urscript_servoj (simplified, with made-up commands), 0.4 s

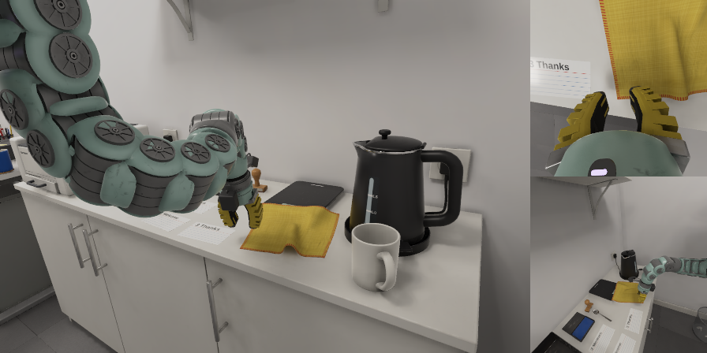R joints -6 1 27 30 56 -32 13, 560 2 63, 22 7 -97, 32 -95 1, 32. Torso joints 609. Camera 69 -407 380, 78 54 -32, 55 -83 -7
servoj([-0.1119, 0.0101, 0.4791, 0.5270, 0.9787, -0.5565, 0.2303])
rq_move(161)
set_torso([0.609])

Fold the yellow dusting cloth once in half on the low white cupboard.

servoj([-0.1450, 0.0056, 0.4794, 0.5130, 0.9627, -0.5425, 0.2149])
rq_move(166)
